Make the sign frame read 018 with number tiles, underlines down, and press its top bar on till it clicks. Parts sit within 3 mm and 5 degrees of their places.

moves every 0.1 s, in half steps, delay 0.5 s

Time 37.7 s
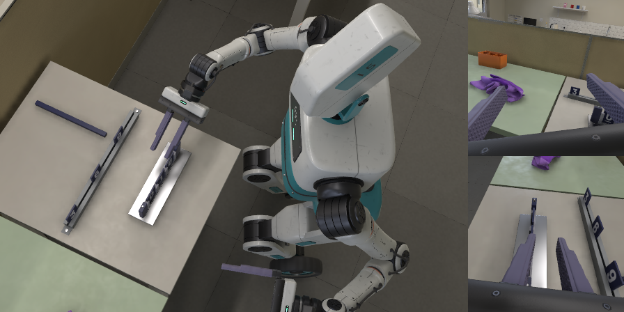C569 R483868389457555428414500552033e559868485 L524835288402508516513473595128e642864320

R423500537500536500500
R423500537500536500500
R425500538501538498500
R426498537503538499500e460478480
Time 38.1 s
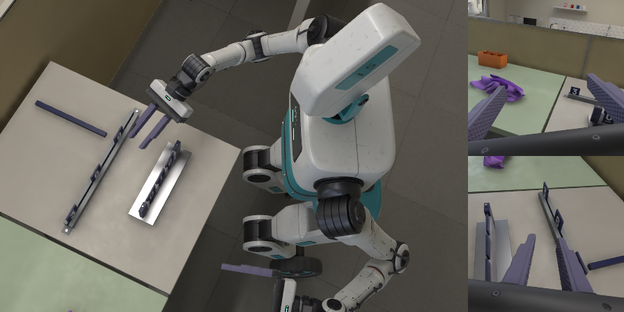C569 R466868397440555443431501573033e556869479 L524835288402508516513473595128e642864320

R426500534502536501500e436438533
R423500537500536500500e421400562
R426502544501536498500e423390549
R429504543501536498500e433400517
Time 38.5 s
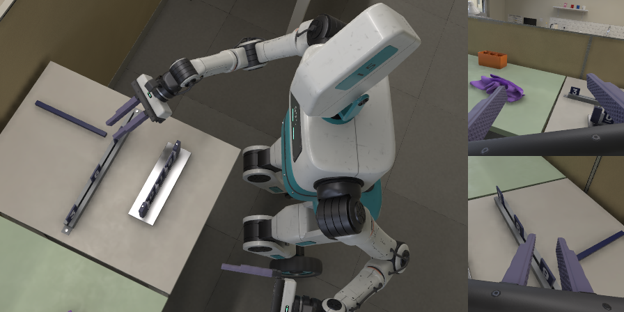C569 R449868405427556461454501589033e551868472 L524835288402508516513473595128e642864320

R433506541500536500500e444416490
R440512534498536499500e453430473
R451524529499536497500e460444456
R466538525501536498500e468462444
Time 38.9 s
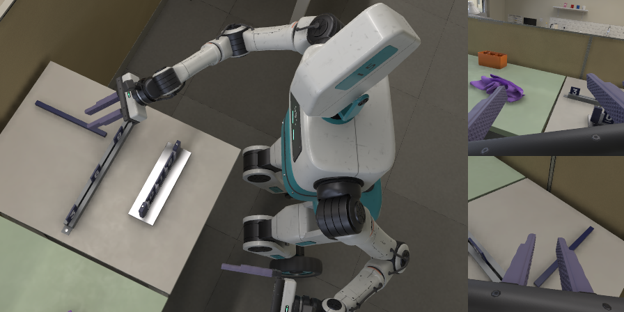C569 R433867413419556483480501598033e538856475 L524835288402508516513473595128e643864320

R478548519500534500500e477478438
R489556512500532500500e484490435
R499558509501530498500e492500431
R504550505501522498500e496506442
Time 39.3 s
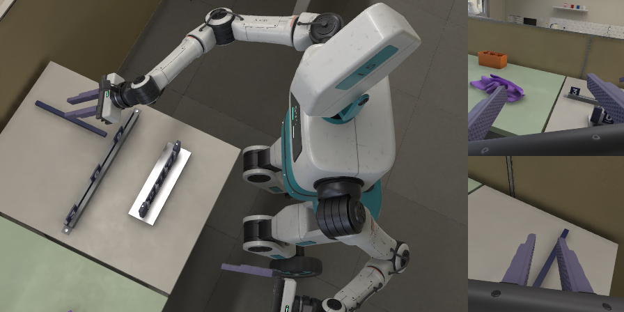C569 R419870421418557506507501600033e526837474 L524835288402508516513473595128e642864320

R503538502500514500500e501506460
R502524501500508500500
hold
hold
